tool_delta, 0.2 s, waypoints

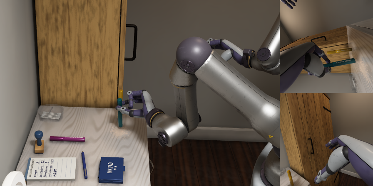R 268 607 1423, -83 54 11, -17 -45 88, 106, tips 16 -12 136, 28 115 137, 6 116 138, -18 116 134. L -20 737 1287, -90 23 36, -26 38 -89, 0, tips 15 -36 137, 23 -63 138, 5 -33 86, -11 -28 77. Camera 843, 3 47 88, 100 -6 0

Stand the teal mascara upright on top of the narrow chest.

R500500500 L504501499499500505500t501494498i499507498m500500501r500500500
